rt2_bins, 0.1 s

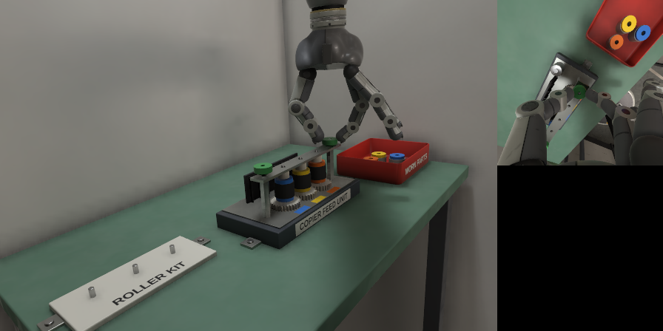R 642 -178 122, 0 0 -100, -76 -65 0, 20, tips 0 -23 175, 30 114 166, 0 20 177, -30 108 169. Camera 180 319 276, 79 -54 -30, -58 -81 -9

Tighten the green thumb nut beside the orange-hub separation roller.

0 128 129 128 127 128 83 248 128 128 128 128 128 128 128 128 128 128 129 127
